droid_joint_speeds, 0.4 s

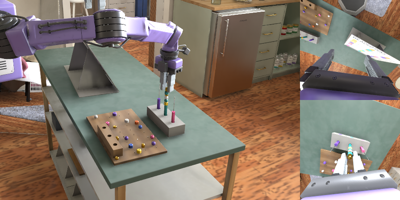R joints 107 45 56 71 -46 -87 -147, 631 -355 165, 0 0 -100, 20 -98 0, 22. L joints 148 -1 36 73 9 -95 63, 562 43 402, 0 0 -100, 0 100 0, 94. Torso joints 802. Base. Camera -214 -1242 721, 58 68 -45, 77 -64 4

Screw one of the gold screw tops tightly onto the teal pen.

[0.09, -0.04, -0.16, 0.01, 0.08, 0.09, 0.74, 1.00, 0.00, 0.00, 0.00, 0.00, 0.00, 0.00, 0.00, 0.00, 0.000, 0.000, 0.000, 0.000]
